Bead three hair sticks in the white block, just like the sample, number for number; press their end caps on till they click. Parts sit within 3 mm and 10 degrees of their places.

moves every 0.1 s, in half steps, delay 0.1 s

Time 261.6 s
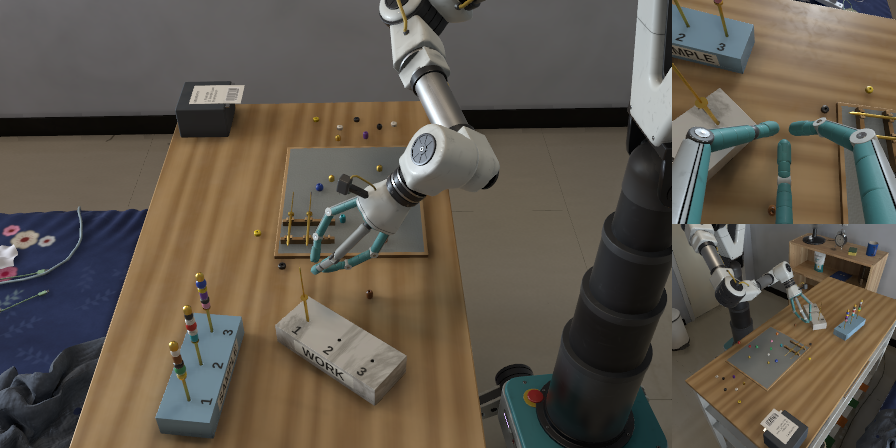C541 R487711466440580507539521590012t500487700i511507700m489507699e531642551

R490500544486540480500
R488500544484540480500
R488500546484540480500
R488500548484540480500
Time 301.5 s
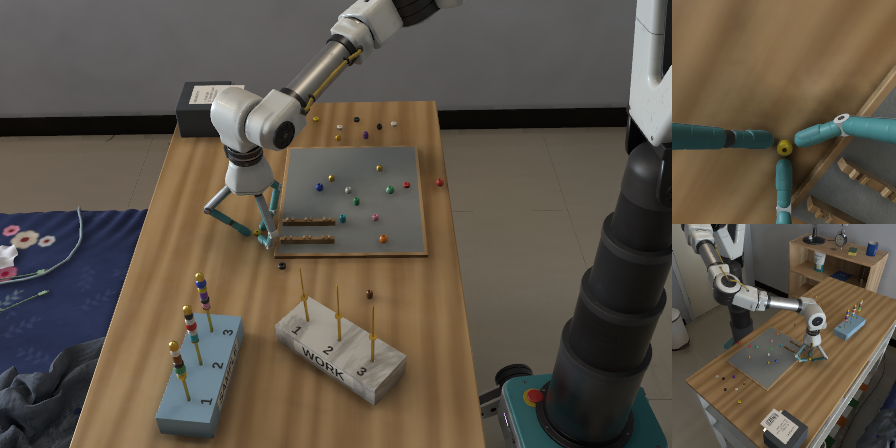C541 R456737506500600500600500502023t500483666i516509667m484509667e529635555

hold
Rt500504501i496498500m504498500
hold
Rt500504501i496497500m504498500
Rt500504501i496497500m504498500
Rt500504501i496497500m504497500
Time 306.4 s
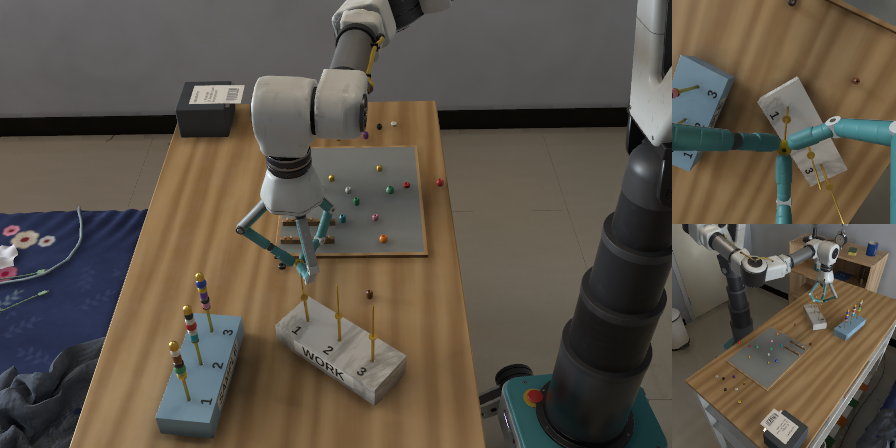C541 R482695442500600499599500484010t500489667i510505668m490506667e518625527

R502506500
R502506498
R502506498
R504510498
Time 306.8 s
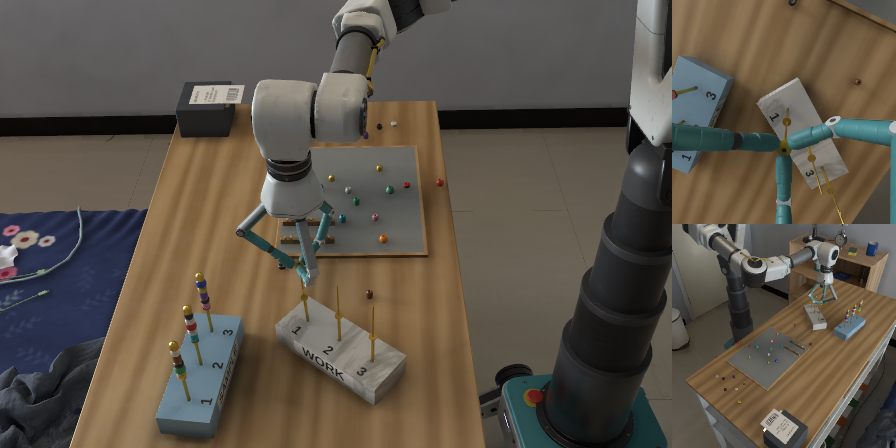C541 R481696442500600499599500484010t500489667i510505668m490506667e519625527

R504512500
R506512500
R504512500
R506512498
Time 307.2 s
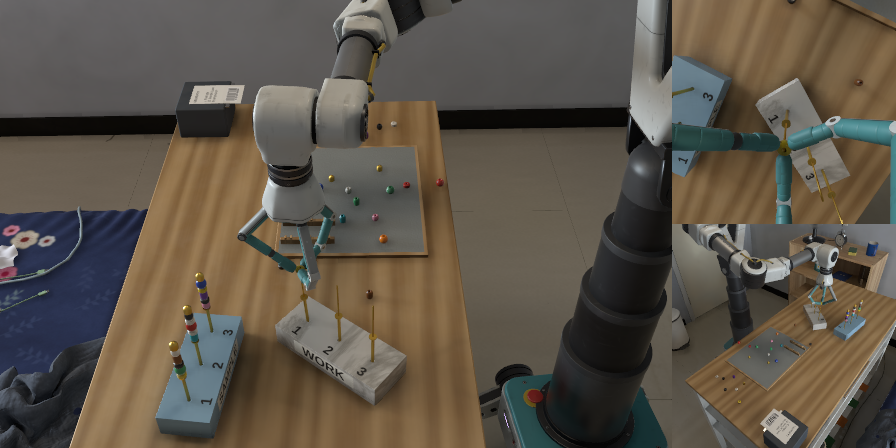C541 R482699443500600499599500484010t500489667i510505668m490506667e519626527

R504512498
R506512498
R504512500
R504512500
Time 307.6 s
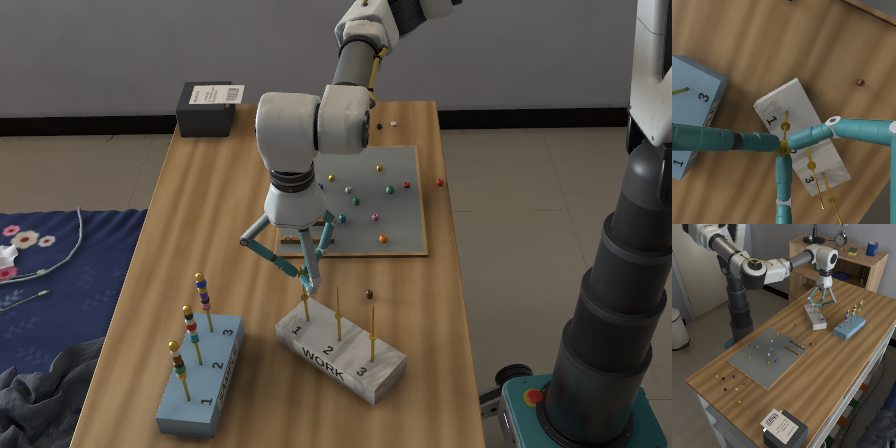C541 R482701443500600499599500484010t500489667i510505668m490506667e519628527

R504512500
R504512500
R506512500i497499498m502500500
R506512500
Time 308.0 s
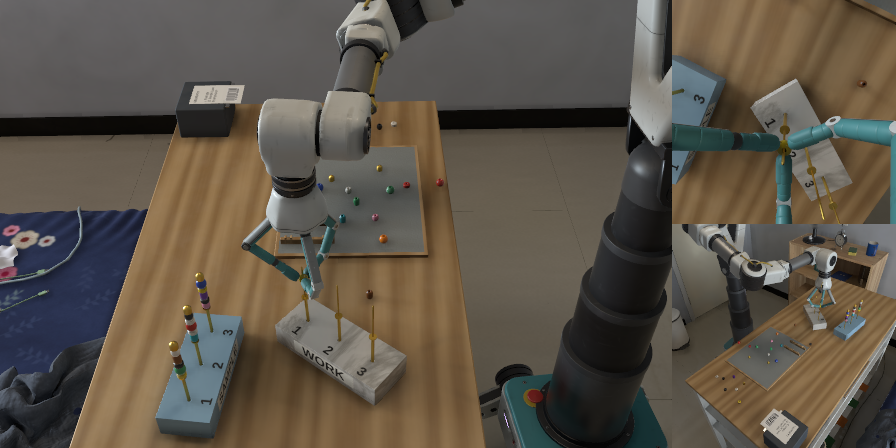C541 R483704443500600499599500484010t500489667i510505668m490506667e520629527

R506512500
R504512498
R504512498
R504512498
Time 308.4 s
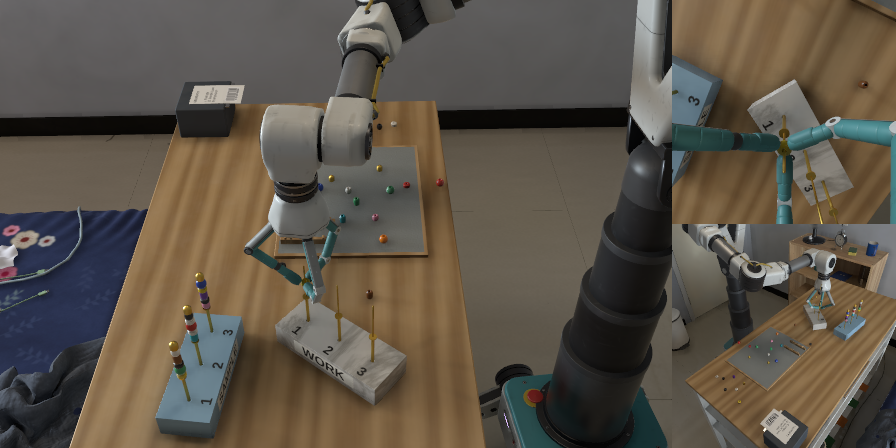C541 R483706443500600499599500484010t500489667i510505667m490507668e520630528

R504512500m502498498
R504512500
R504512500
R506512500
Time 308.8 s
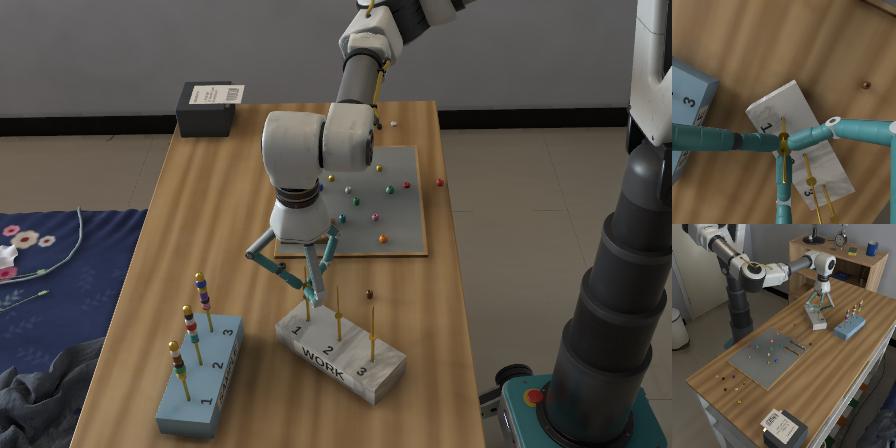C541 R483709443500600499599500484010t500489667i510505667m490506667e521631528

R506512500
R506512500e500502502
R504512500e498500500
R504510498
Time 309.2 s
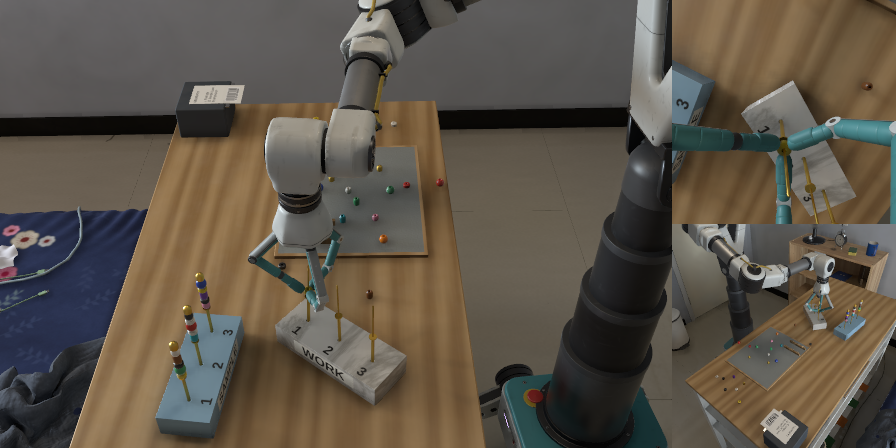C541 R484711443500600499599500484010t500489667i510505667m490506667e521632528

hold
R504502498
hold
hold
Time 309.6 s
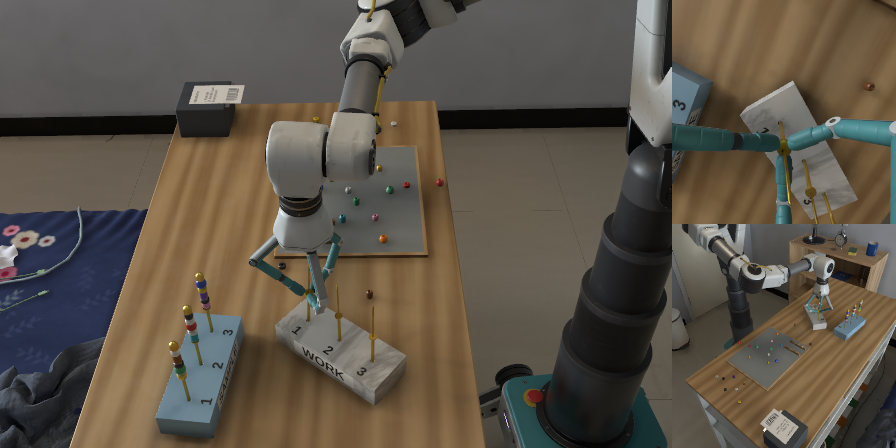C541 R484712443500600499599500484010t500489667i510505667m490506667e521632528

hold
Rt500501499i499500499m502500499
Rt500501500i499500500m501500500
Rt500499500i501500500m499500500
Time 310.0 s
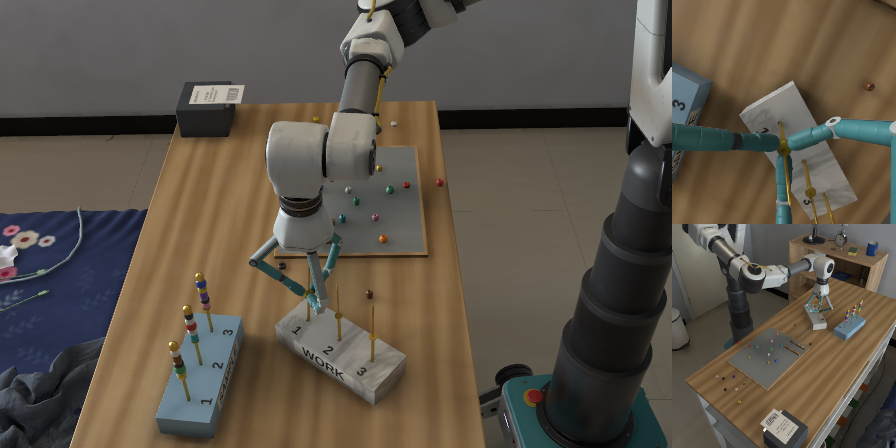C541 R484712443500600499599500484010t500489667i510506667m490506667e521632528

Rt500498500i501500500m498500500
Rt500498500i502501500m498501500
Rt500497500i502502500m498502500
Rt500495500i505503500m496503500
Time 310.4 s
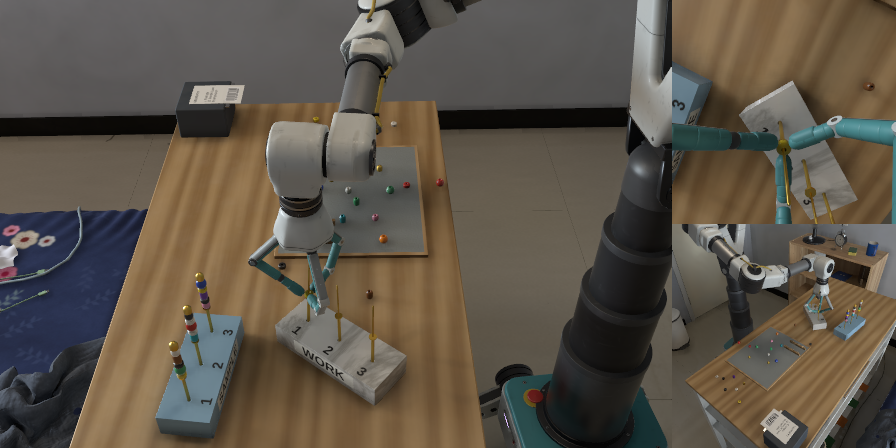C541 R484712443500600499599500484015t500486667i512506668m487507667e521632528

Rm497502500
hold
Ri501501500
R502492500
R502470498
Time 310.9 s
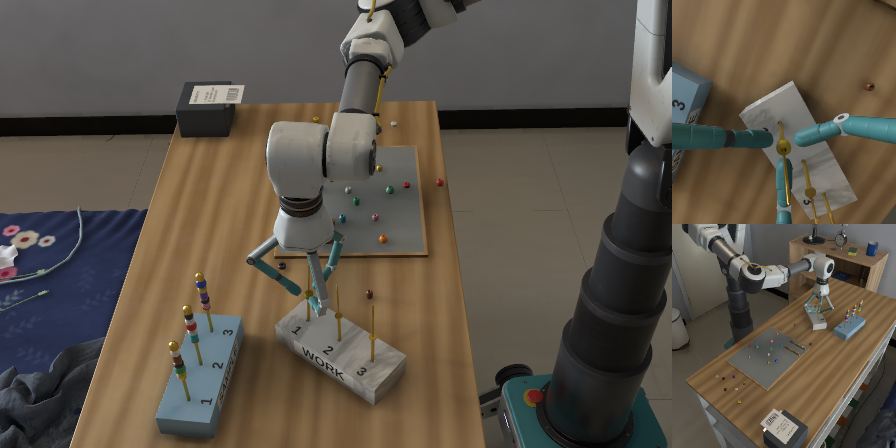C541 R484712443500600499599500484023t500482667i516509668m484509668e521632528

R502442498
R500408498
R502388500
R504386508
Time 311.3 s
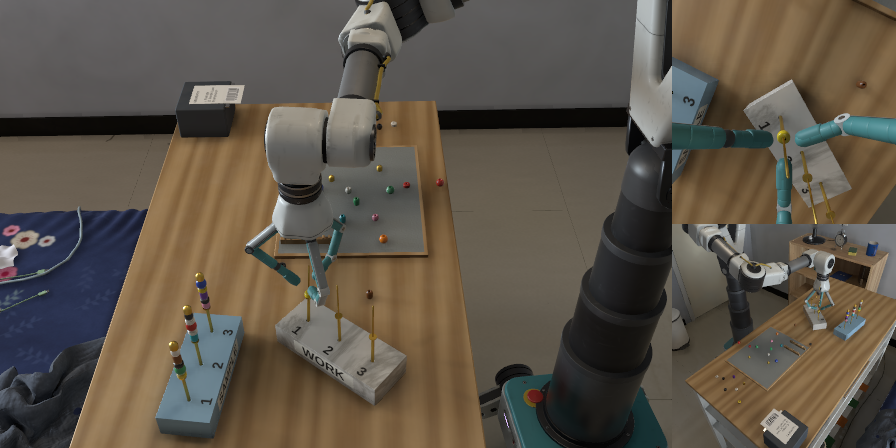C541 R484702443500600499599500484023t500482667i516509668m484509668e519627529

R512402520
R520438544502498498500
R530474566502496498500
R538514590502496498500
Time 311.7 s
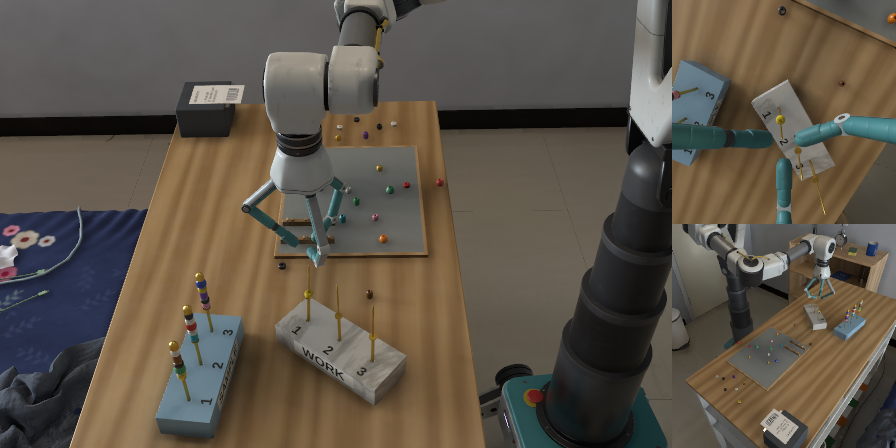C541 R486687448500600499599500485023t500482667i516509668m484509668e518622536

R544536602500494500500
R546548608500494500500
R546548608500494500500
R548550608502494498500
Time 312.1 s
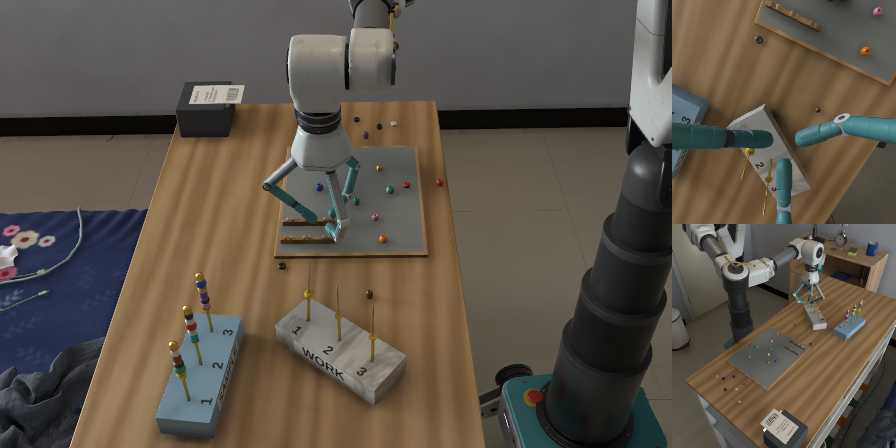C541 R493693466499600499599501488023t500482667i516509668m484509668e525626555

R548550606502494498500
R548550606500494500500e560504602
R546550608500494500500
R546550608500494500500
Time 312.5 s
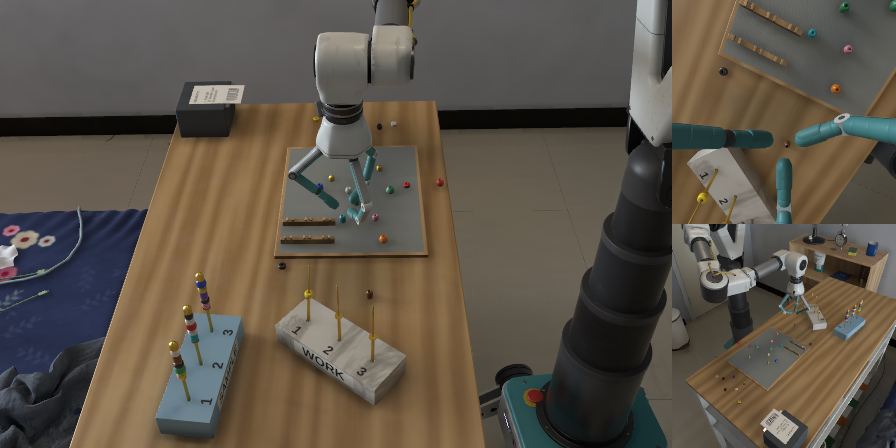C541 R501702485500600499600500491023t500482667i516509668m484509668e535627573

R546550608500494500500
R548550606502492500500
R546550608
R546550608502494500500
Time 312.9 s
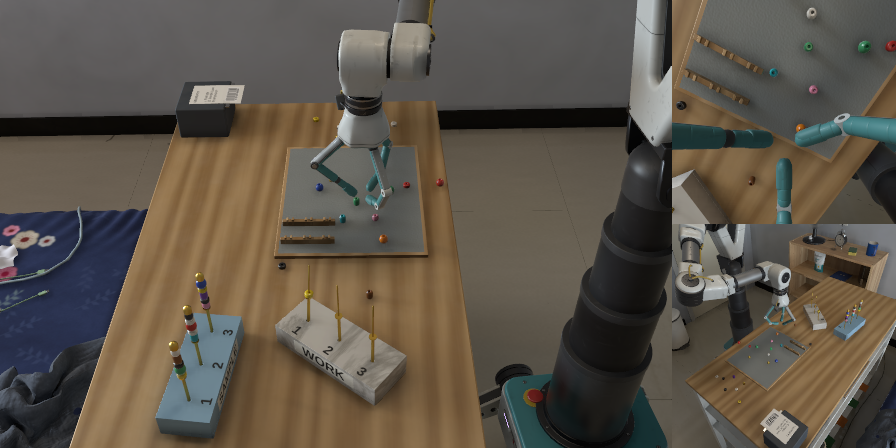C541 R509711504500600499600500496023t500482667i516509668m484509668e548626588

R546550606500494498500
R542546598500492500500
R538540586500494500500
R530534568500496500500
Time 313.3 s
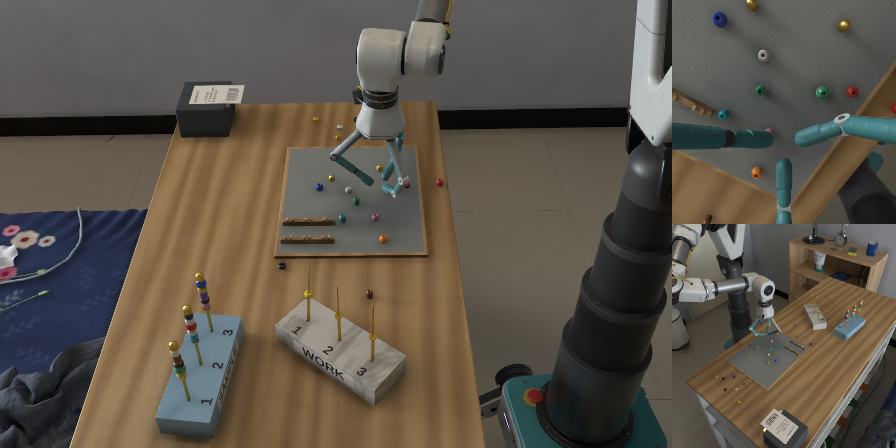C541 R516720522500600500600500500023t500482667i516509668m484509668e562623600

R524528552500498500500
R516528534
R512528522
hold
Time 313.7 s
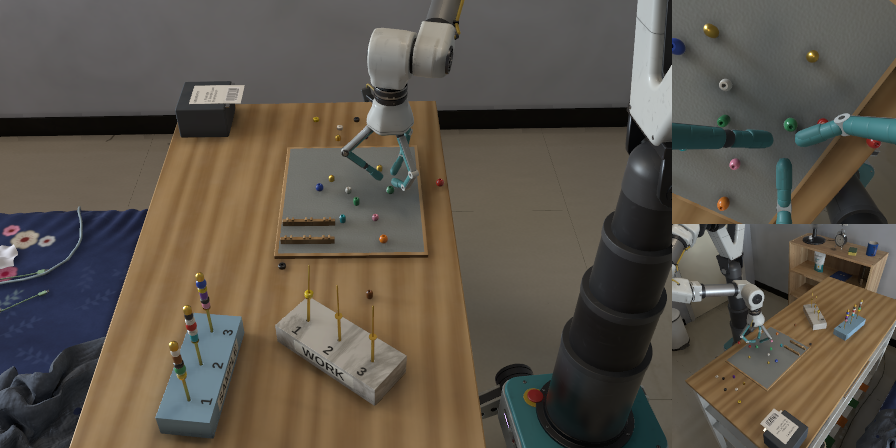C541 R520725531500600499600500501023t500482667i516509668m484509668e567622603

R504508504
hold
hold
R502498498
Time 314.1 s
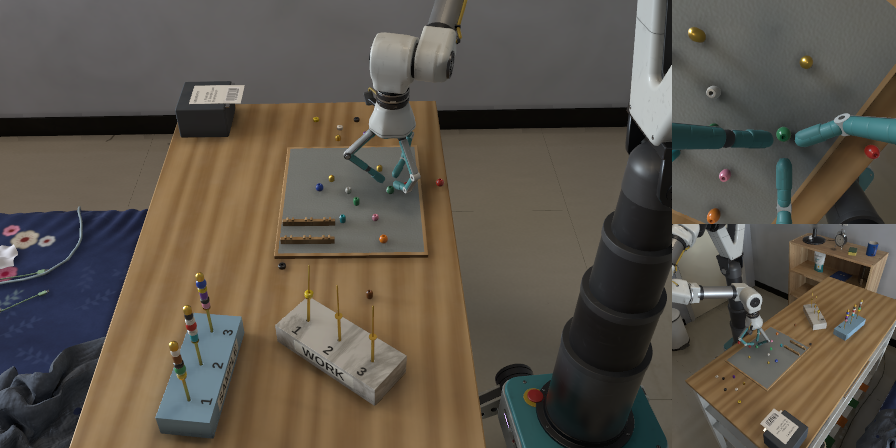C541 R520727532500600499600500501023t500482667i516509668m484509668e568622603

R502500498
R500512498
R500526500
R500532500
R500528500
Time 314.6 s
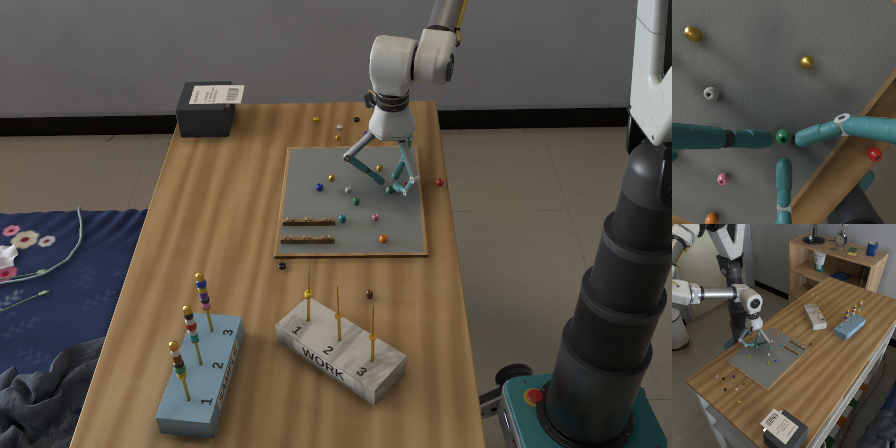C541 R520730532500600499600500501023t500482667i516509668m484509668e567624603

R500516498
hold
hold
hold
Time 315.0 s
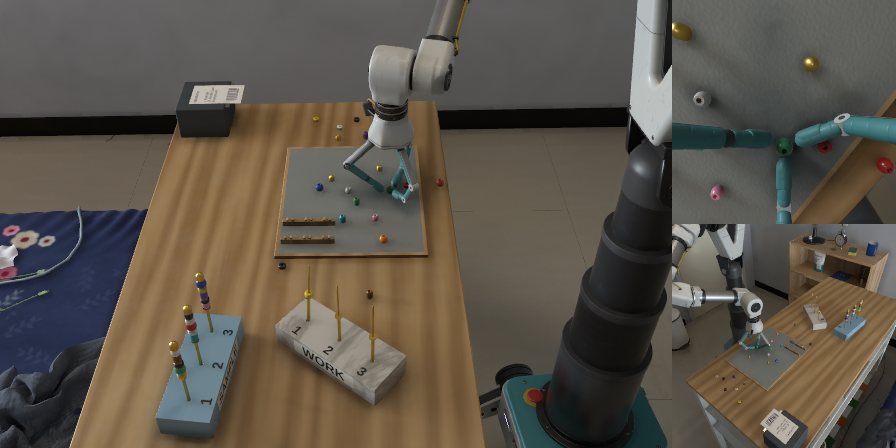C541 R520733532500600499600500501023t500482667i516509668m484509668e567625602

Rt500503501i497498500m503498500
Rt500504501i496497500m504497500
Rt500505500i496498500m504497500
Rt500505500i496498500m504497500
Rt500505500i496498500m504498500
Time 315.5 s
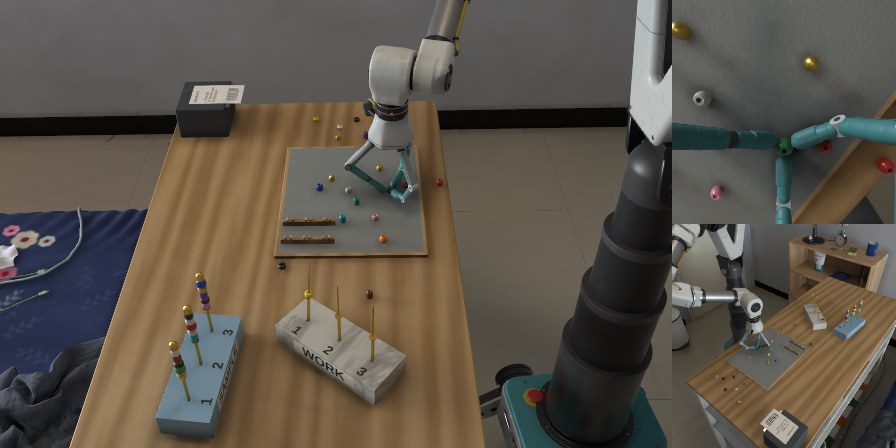C541 R520733532500600499600500501014t500487668i512507667m488506667e567625602

Rt500505500i496497500m505498500
Rt500502498i498499498m502499498
Ri497498497m503499497
hold
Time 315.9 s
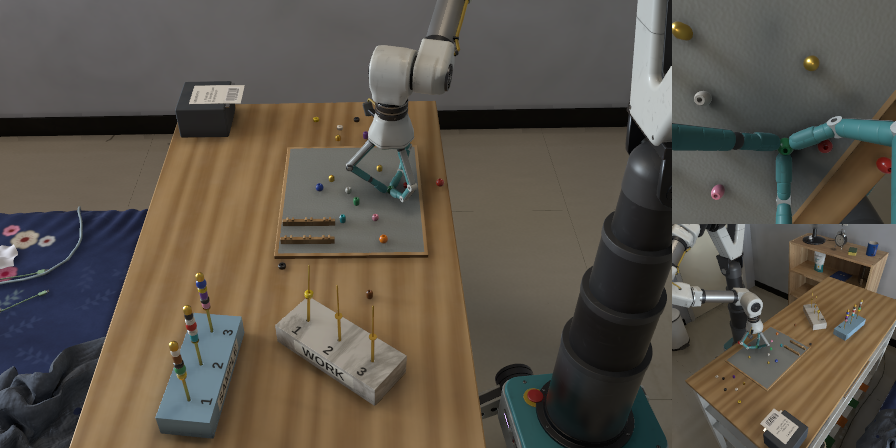C541 R520733532500600499600500501010t500489668i511506668m490506668e567625602

R502496498m502499499
R502488496i497499499
R496468484
R488448466
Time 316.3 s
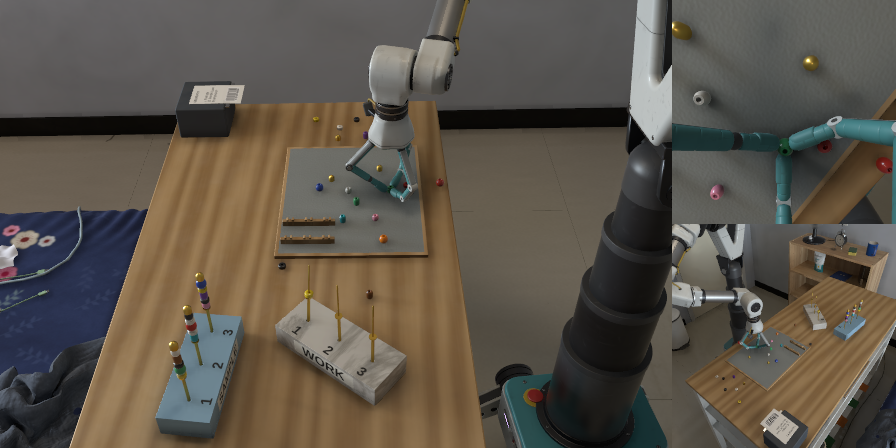C541 R520733532500600499600500501010t500489667i511506667m490506667e567624602

R478432436500502500500e460494478
R470424412500504500500
R464422398502506500500
R462424392502508498500
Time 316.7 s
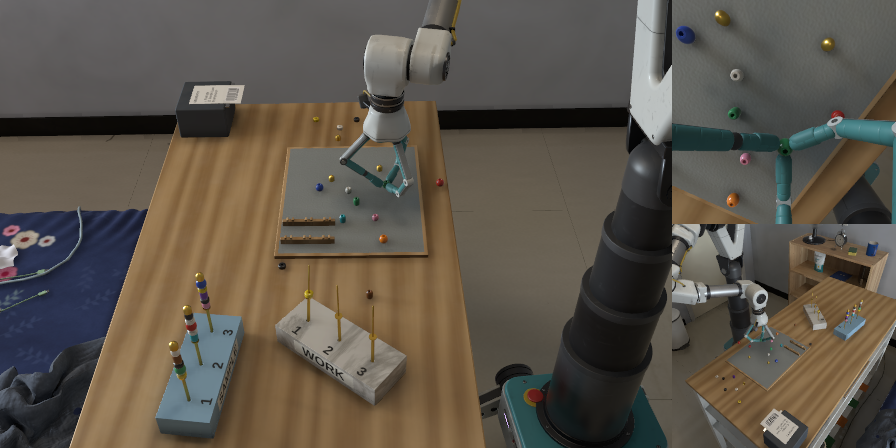C541 R516722521500600499600500499010t500489667i510506667m490506667e558625597

R462424392
R462424392500506500500
R462424392500506500500
R462424392500508500500
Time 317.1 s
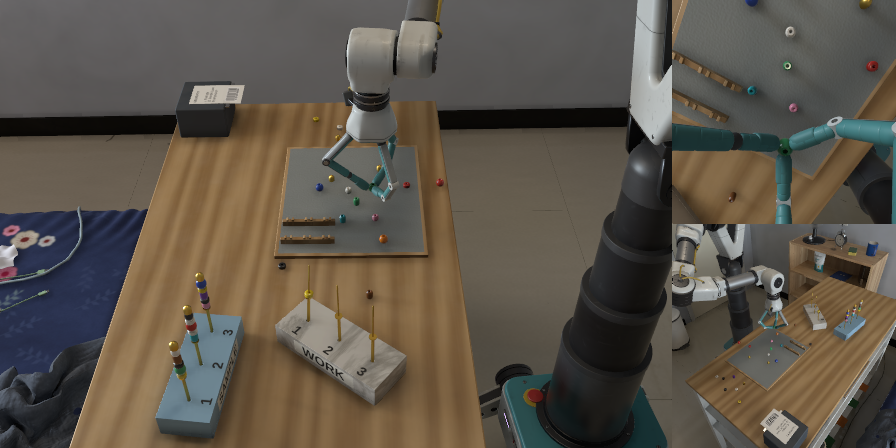C541 R509709503500600500600500496010t500489667i510506667m490506667e544626584

R460426390500506500500
R460430388500506500500
R460436386500506500500e432482406
R458444384500508500500
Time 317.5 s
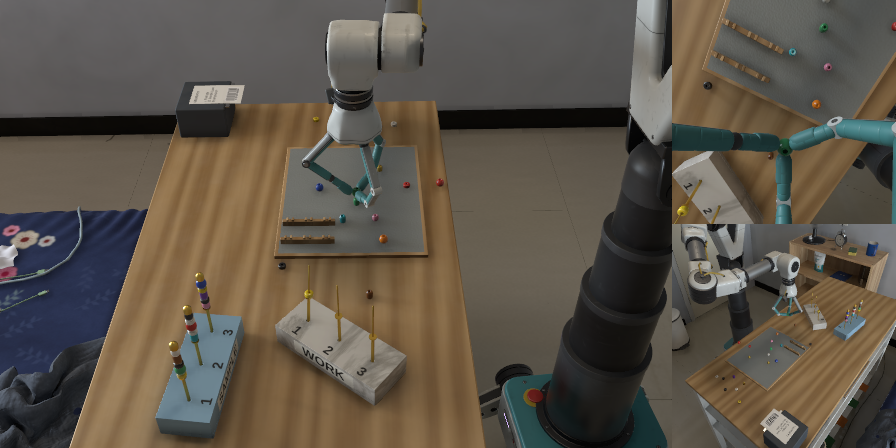C541 R501697484500600500600500491010t500489667i510506667m490506667e531625568

R456454380500508502500
R455466376
R455478376500506502500
R458488380
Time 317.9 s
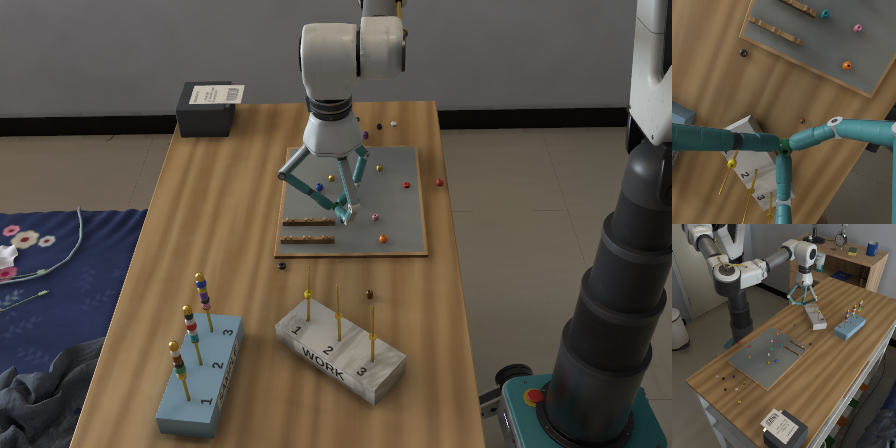C541 R493689464500600500599500488010t500489667i510506667m490506667e521623547

R464496394498506502500
R472502414498504502500
R480510440498504502500
R488514460
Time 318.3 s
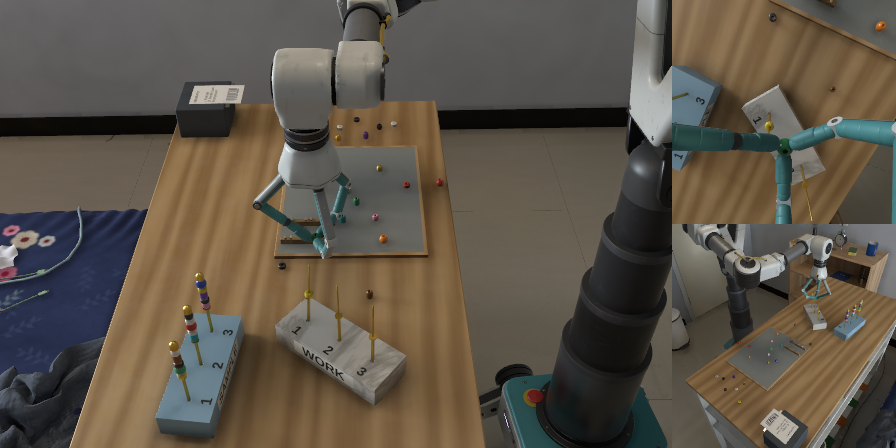C541 R487689446500600500599500484010t500489667i510506667m490506667e518622531

R494512480
hold
hold
hold
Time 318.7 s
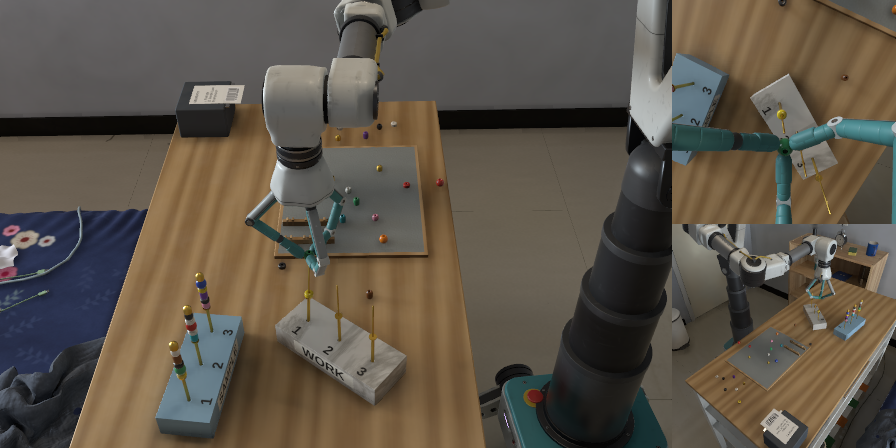C541 R485691442500600499599500484010t500489667i510506667m490506667e518623529

hold
R502502500
R500508500t500501500m503498498
R500512502
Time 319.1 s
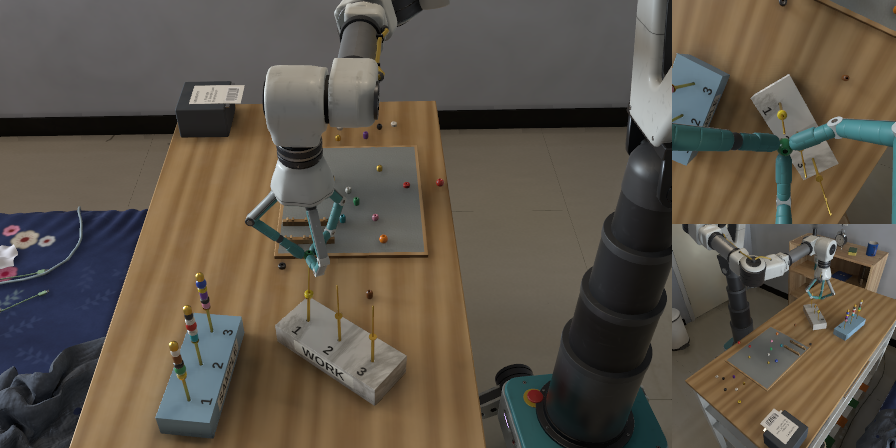C541 R485692443500600499599500484010t500489667i510506667m490506667e518623529

R500512502
R502510500
R502510500
R502508498
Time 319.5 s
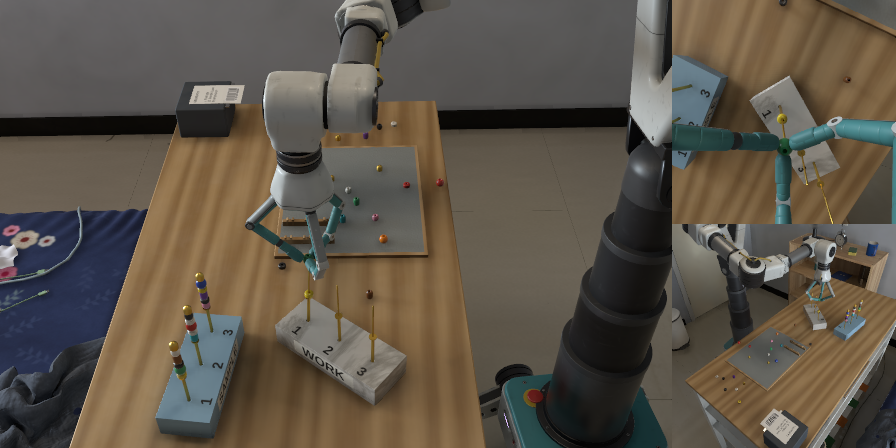C541 R485694443500600499599500484010t500489667i510506667m490505667e518625529

R502508498
R502506498
R502508498
R502510498
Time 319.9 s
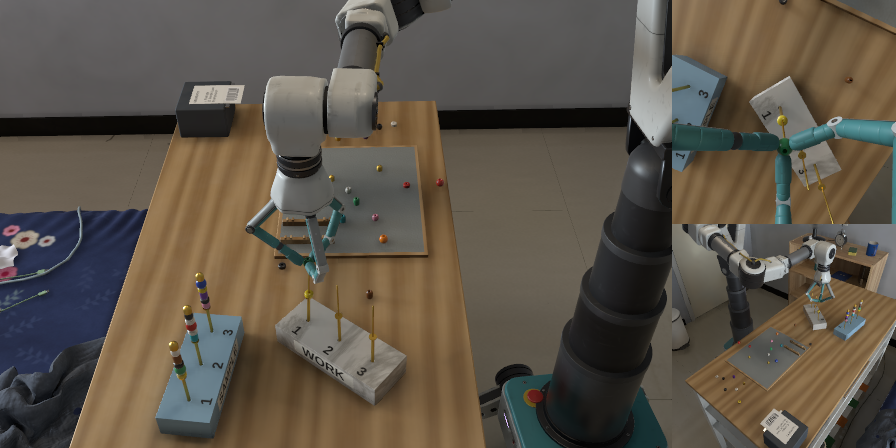C541 R485696443500600499599500484010t500489667i510506667m490505667e519625529

R502512498
R502514500
R502512500
R502512498t500502499i498498499m503499499
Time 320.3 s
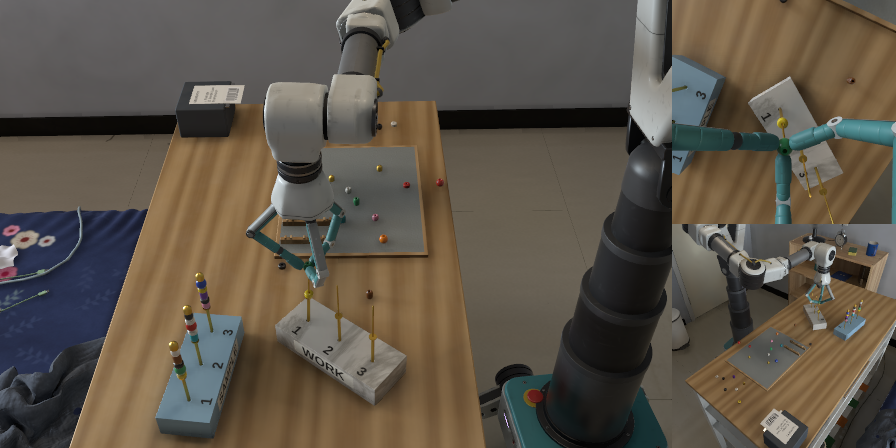C541 R485698443500600499599500484010t500489667i510506667m490505667e519626529

R502512498
R502512498
R502512498
R502512498
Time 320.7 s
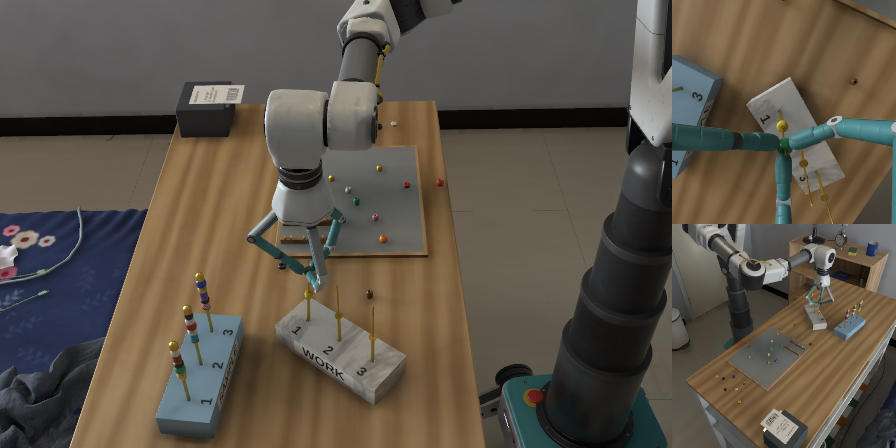C541 R485701443500600499599500484010t500489667i511506667m490505667e519628529

R502512498
R502512498
R502512498
R502512498
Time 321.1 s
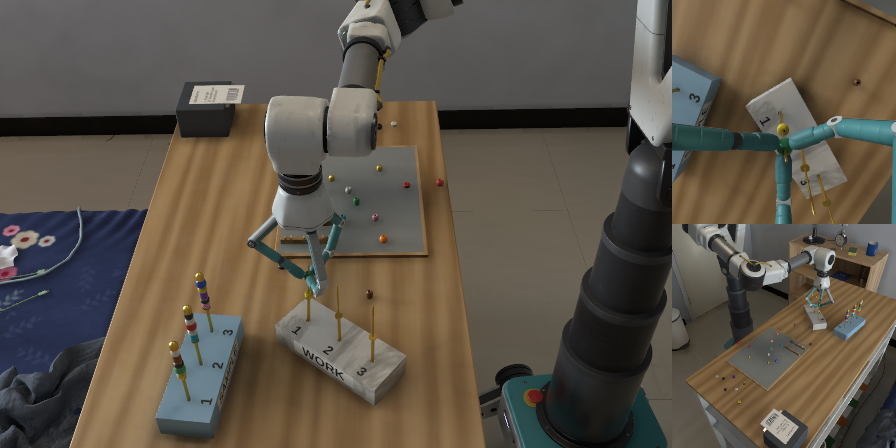C541 R485703443500600499599500484010t500489667i511506667m490505667e520629529

R502514498
R502514498
R502512498
R502512498
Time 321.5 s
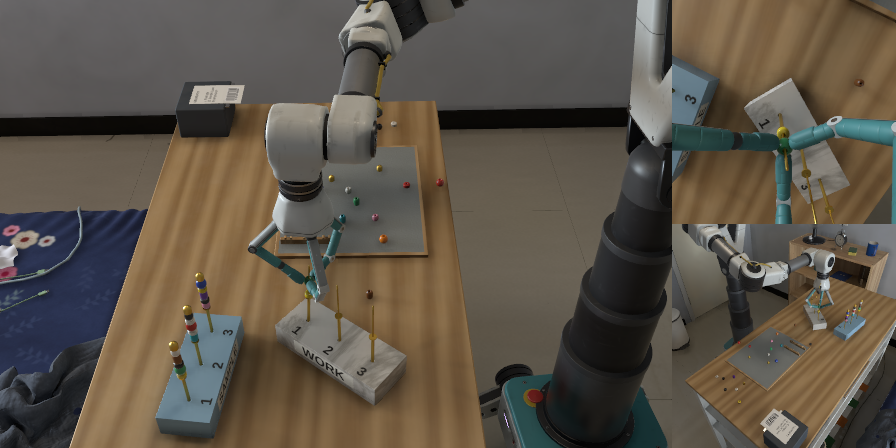C541 R485706443500600499599500484010t500489667i511506667m490505667e520630528

R502512498
R502512500
R502512500
R502510498
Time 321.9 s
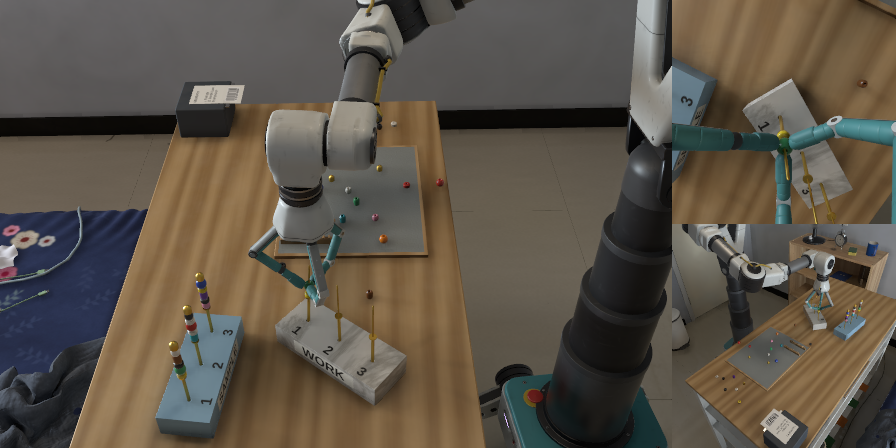C541 R484708443500600499599500484010t500489667i511506667m490505667e521631528

R502506498
hold
hold
Rm502499499
Rt500501500i499499500m501500500
